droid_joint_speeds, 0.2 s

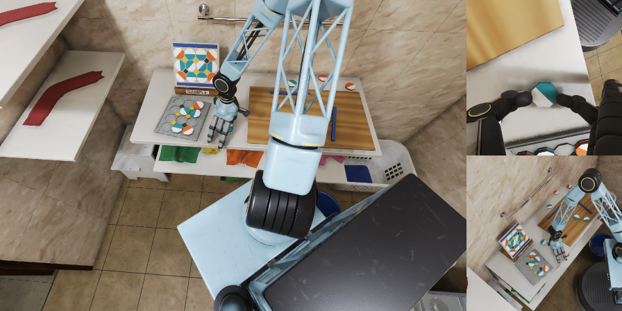R joints 47 43 33 128 -54 26 -86, 525 -146 19, -3 3 -100, -45 89 4, 41, tips 0 -33 158, 30 114 166, 0 31 161, -30 108 169. Torso joints 540. Camera -5 167 853, 40 -26 -88, -55 -84 0

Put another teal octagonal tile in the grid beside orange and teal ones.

[0.01, -0.03, 0.17, -0.15, 0.27, 0.16, 0.03, 0.83, 0.000, -0.006, 0.001, 0.000, 0.006, -0.008, 0.000, 0.000, 0.000, 0.000, 0.018, -0.008, 0.000]
